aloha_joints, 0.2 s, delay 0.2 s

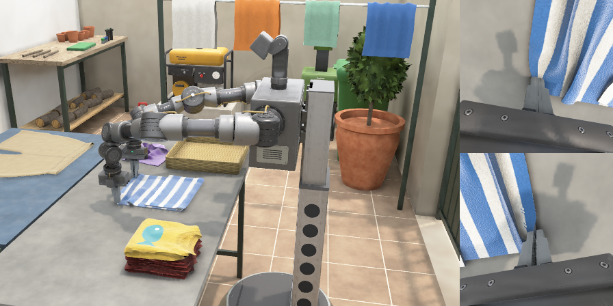R joints 89 -14 -141 27 -51 49 60, 673 -37 19, -3 14 -99, 100 2 -3, 4. L joints 92 12 -120 52 -66 24 45, 653 210 16, -3 -7 -100, -100 -1 3, 0. Torso joints 687. Base. Camera -111 1858 923, 17 -91 -37, -98 -19 1
[1.605, 0.205, -2.091, 0.903, -1.150, 0.411, 0.779, 0.00, 1.559, -0.250, -2.468, 0.479, -0.891, 0.863, 1.041, 0.03, 0.687, 0.000, 0.000, 0.000]

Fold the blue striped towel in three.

[1.628, 0.235, -2.065, 0.947, -1.154, 0.401, 0.787, 0.04, 1.602, -0.201, -2.351, 0.576, -0.952, 0.760, 1.006, 0.00, 0.687, 0.000, 0.000, 0.000]
